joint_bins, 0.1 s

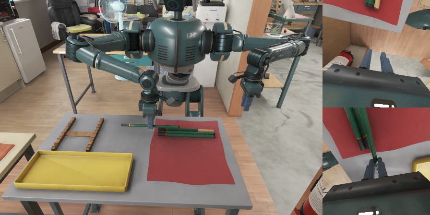R joints 99 32 -110 113 -89 73 -11, 389 -97 66, 0 0 -100, 100 1 0, 11. L joints 103 78 -100 133 94 -91 -36, 321 298 135, -1 0 -100, -100 0 1, 26. Torso joints 350. Base. Camera 1064 -5 595, -84 -6 -55, -7 100 0

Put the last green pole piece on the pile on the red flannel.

125 111 132 121 129 129 138 18 128 128 128 128 128 128 128 59 128 128 128 128
